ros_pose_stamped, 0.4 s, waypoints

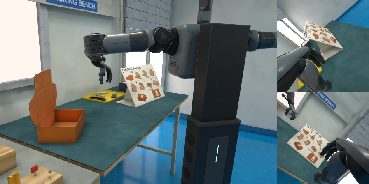R 396 -268 1122, 29 30 -91, 65 64 42, 52, tips 17 12 124, 27 81 124, 6 81 125, -13 40 67. L 450 416 1027, 0 -1 -100, -70 72 -1, 52, tips 17 -13 123, 27 -81 125, 6 -81 124, -13 -40 67. Base. Camera -888 594 1299, 93 -28 -24, -28 -96 4
right_pose: {position: {x: 0.3963, y: -0.2681, z: 1.1222}, orientation: {x: 0.376, y: 0.901, z: 0.200, w: 0.078}}
right_gripper: {position: 0.0522}
right_thumb: {thumb_x: 0.0166, thumb_y: 0.0123, thumb_z: 0.1238}
right_index: {index_x: 0.0267, index_y: 0.0811, index_z: 0.1244}
right_middle: {middle_x: 0.0056, middle_y: 0.0809, middle_z: 0.1247}
right_ring: {ring_x: -0.0131, ring_y: 0.0404, ring_z: 0.0666}
left_pose: {position: {x: 0.4501, y: 0.4162, z: 1.0273}, orientation: {x: 0.377, y: -0.926, z: 0.004, w: 0.001}}
left_gripper: {position: 0.0521}
left_thumb: {thumb_x: 0.0166, thumb_y: -0.0126, thumb_z: 0.1231}
left_index: {index_x: 0.0267, index_y: -0.0812, index_z: 0.1248}
left_middle: {middle_x: 0.0056, middle_y: -0.0814, middle_z: 0.1243}
left_ring: {ring_x: -0.0131, ring_y: -0.0403, ring_z: 0.0667}
base: {forward: 0.0000, left: 0.0000, turn_left: 0.000}

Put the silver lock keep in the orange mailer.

right_pose: {position: {x: 0.3978, y: -0.2682, z: 1.1215}, orientation: {x: 0.376, y: 0.902, z: 0.200, w: 0.077}}
right_thumb: {thumb_x: 0.0167, thumb_y: 0.0120, thumb_z: 0.1238}
right_index: {index_x: 0.0269, index_y: 0.0804, index_z: 0.1246}
right_middle: {middle_x: 0.0056, middle_y: 0.0804, middle_z: 0.1248}
right_ring: {ring_x: -0.0131, ring_y: 0.0404, ring_z: 0.0667}
left_pose: {position: {x: 0.4513, y: 0.4161, z: 1.0267}, orientation: {x: 0.377, y: -0.926, z: 0.004, w: 0.002}}
left_thumb: {thumb_x: 0.0167, thumb_y: -0.0127, thumb_z: 0.1231}
left_index: {index_x: 0.0272, index_y: -0.0813, index_z: 0.1248}
left_middle: {middle_x: 0.0056, middle_y: -0.0814, middle_z: 0.1242}
left_ring: {ring_x: -0.0131, ring_y: -0.0402, ring_z: 0.0672}
base: {forward: 0.1182, left: 0.0001, turn_left: 0.003}
